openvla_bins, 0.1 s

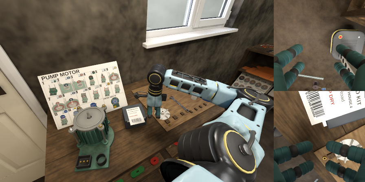R 77 113 595, -1 80 60, 5 -60 80, 18, tips 19 -17 109, 19 17 109, -19 17 109, -19 -17 109. L -452 402 24, 0 79 61, 65 -47 60, 56, tips 19 36 131, 19 -36 131, -19 -37 131, -19 36 131. Base. Head -49 37. Camera 575, 0 -79 -61

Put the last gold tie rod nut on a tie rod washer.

138 133 132 127 98 106 42 128 128 128 128 128 128 128 128 128 128 128 128 128 128 128 128 128 128 128 128 128 128 128 128 128 128 128 128 128 128 128 128 128 128 128 128
